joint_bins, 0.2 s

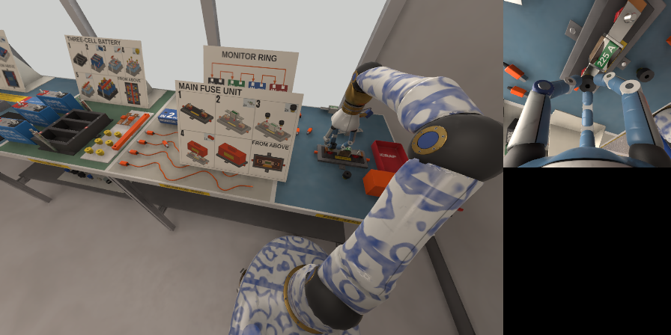R joints 30 29 36 81 -18 76 -173, 552 -46 66, -1 -1 -100, -100 -1 1, 21, tips 0 -17 146, 17 10 146, -15 10 146. Torso joints 375. Base. Camera 13 166 542, 60 13 -79, 21 -98 0

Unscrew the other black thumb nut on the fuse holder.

127 127 127 128 129 128 133 15 128 119 131 139 135 133 118 134 133 128 128 128 128
